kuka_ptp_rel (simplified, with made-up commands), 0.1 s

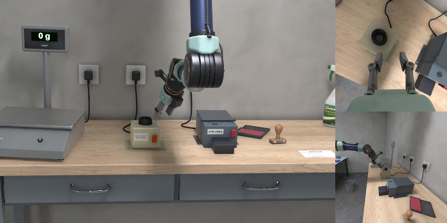R joints -3 -29 116 11 -50 146, 296 50 137, 59 18 -79, 49 -85 18, 44. Torso joints 539. Base. Camera -1479 240 610, 96 -11 -25, -11 -99 3

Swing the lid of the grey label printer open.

PTP_REL {A1 -0.66, A2 0.91, A3 -0.21, A4 -4.36, A5 -1.02, A6 0.93}
GRIP(33.4)
